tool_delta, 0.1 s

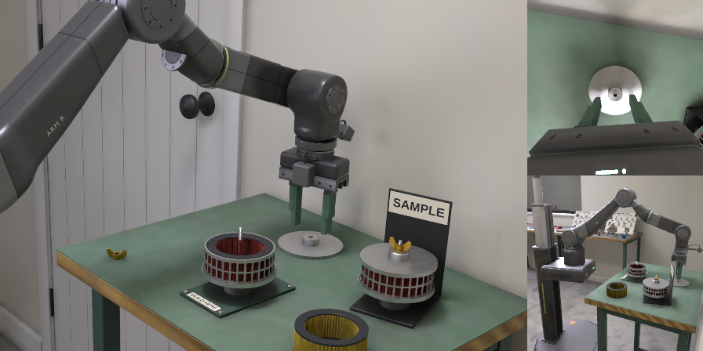R 103 531 1347, 0 100 0, 83 0 -56, 50. Base. Camera 577, 1 32 95, 100 -4 0

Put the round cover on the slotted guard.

R502500507500501500500 B500500500
